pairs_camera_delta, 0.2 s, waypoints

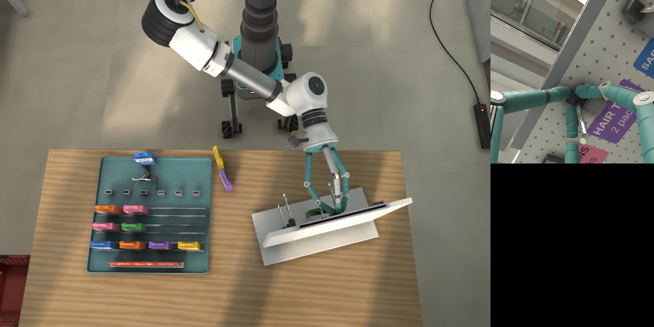R 214 105 853, 22 97 -13, -3 14 99, 9, tips 0 -9 198, 10 6 199, -11 7 199. Base. Camera 1139, 0 -30 -95

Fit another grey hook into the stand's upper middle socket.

position x=+0 y=+1 z=+2 rotation rx=-0.5 ry=+0.2 rz=+0.0 grip=-4 thumb thumb_x=+0 thumb_y=+2 thumb_z=-1 index index_x=-22 index_y=-4 index_z=-8 middle middle_x=+21 middle_y=-4 middle_z=-8 | base forward=+0 left=+0 turn_left=+0.0
